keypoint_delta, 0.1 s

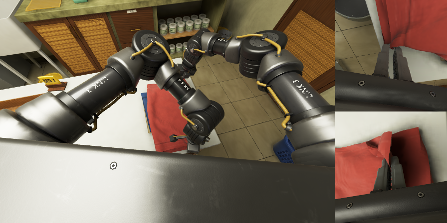R 78 587 541, -22 96 15, 96 19 19, 4. L 117 601 141, 8 100 2, 16 -4 99, 10. Base. Head 5 62. Camera 655, 0 88 47, 100 0 0

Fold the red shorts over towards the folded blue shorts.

R503503500503501501494500499 L501503499501500496503500505 B500500500 E500500
